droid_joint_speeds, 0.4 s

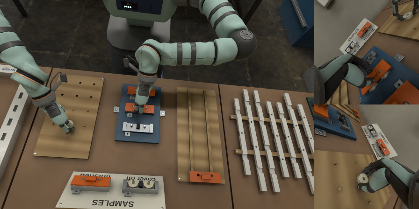R joints 112 67 -116 95 105 -27 21, 606 -208 23, 0 0 -100, 83 56 0, 25, tips 12 20 105, 21 58 106, 5 58 106. L joints 97 47 -79 113 83 -96 118, 525 42 53, -1 -1 -100, -100 5 1, 15, tips 13 -24 104, 20 -53 104, 5 -52 105. Torso joints 178. Camera 816 52 677, -44 8 -90, -5 99 11

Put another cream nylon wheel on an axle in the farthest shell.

[0.00, 0.00, 0.00, 0.00, 0.00, 0.00, 0.00, 0.89, 0.002, 0.024, -0.007, -0.003, -0.005, -0.004, 0.000, -0.002, -0.005, 0.04, 0.01, 0.02, 0.00, 0.06, -0.02, 0.00, 0.69, 0.000, 0.002, 0.000, 0.000, -0.011, 0.001, 0.000, -0.011, 0.003, 0.000]
